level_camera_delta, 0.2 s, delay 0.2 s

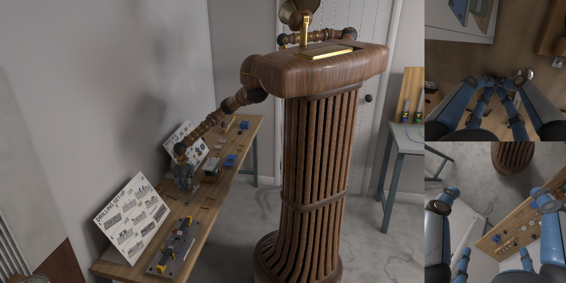R 425 664 2077, 0 100 0, -94 0 33, 195, tips 0 -110 179, 109 0 179, 0 109 179, -109 0 179. L -273 1176 1664, 0 100 0, 82 0 57, 15, tips 0 17 180, 15 -1 179, 0 -18 180, -17 0 180. Base. Camera 1195, -4 46 89, 100 8 0

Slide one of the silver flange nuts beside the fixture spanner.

R500500500 L500501500500500500507t500504500i504500500m500496500r496500500 B500500500
